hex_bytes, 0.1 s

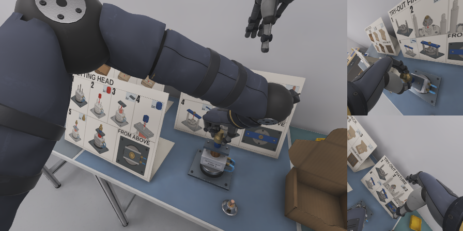R 205 121 439, 0 100 0, 6 0 100, 96, tips 15 -12 123, 21 106 124, 4 106 125, -13 107 122, -28 104 102. L 136 367 342, 0 100 1, 42 1 -91, 22, tips 15 -27 124, 24 -65 125, 6 -65 125, -10 -42 56, -22 -42 51. Base. Camera 532, 0 64 77, 100 0 0

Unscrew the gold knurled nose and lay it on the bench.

800800800800800800000800800800800800800800800800800800800800800800800800800800800800ECA800800800800800800800800800800800800800800800800800800
